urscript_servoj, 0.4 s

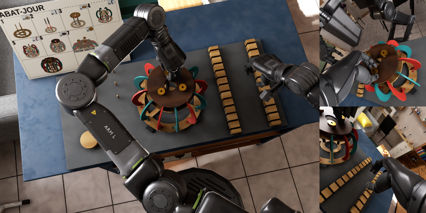R joints 92 5 -91 77 84 -53 13, 491 155 211, 0 0 -100, 47 88 0, 36, tips 15 22 124, 23 72 125, 6 72 125, -10 40 66, -21 39 60. L joints 112 76 -116 87 131 -92 -101, 363 415 207, 0 0 -100, 33 94 0, 18, tips 15 -29 125, 24 -61 126, 6 -63 125, -10 -41 66, -21 -39 59. Torso joints 323. Base. Camera 21 234 1165, 22 14 -96, 51 -86 -1
servoj([1.6096, 0.0797, -1.5848, 1.3417, 1.4625, -0.9284, 0.2204]) # right
rq_move(160) # right
set_thumb([0.015, 0.022, 0.124]) # right
set_index([0.023, 0.072, 0.125]) # right
set_middle([0.006, 0.072, 0.125]) # right
set_ring([-0.010, 0.040, 0.066]) # right
set_little([-0.021, 0.039, 0.060]) # right
servoj([1.9534, 1.3248, -2.0201, 1.5179, 2.2948, -1.5983, -1.7625]) # left
rq_move(207) # left
set_thumb([0.015, -0.029, 0.125]) # left
set_index([0.024, -0.061, 0.126]) # left
set_middle([0.006, -0.063, 0.125]) # left
set_ring([-0.010, -0.041, 0.066]) # left
set_little([-0.021, -0.039, 0.059]) # left
set_torso([0.323])
set_base([0.000, 0.000, 0.0000])

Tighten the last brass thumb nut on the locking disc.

servoj([1.6089, 0.0784, -1.5847, 1.3390, 1.4634, -0.9285, 0.2186]) # right
set_thumb([0.015, 0.022, 0.125]) # right
set_index([0.023, 0.073, 0.126]) # right
set_middle([0.006, 0.073, 0.125]) # right
set_ring([-0.010, 0.041, 0.066]) # right
servoj([1.9318, 1.2923, -2.0148, 1.4920, 2.2937, -1.6380, -1.8414]) # left
rq_move(251) # left
set_thumb([0.016, -0.045, 0.120]) # left
set_index([0.023, -0.053, 0.124]) # left
set_middle([0.006, -0.055, 0.123]) # left
set_ring([-0.010, -0.041, 0.061]) # left
set_little([-0.020, -0.039, 0.055]) # left
set_base([0.000, 0.000, -0.0001])
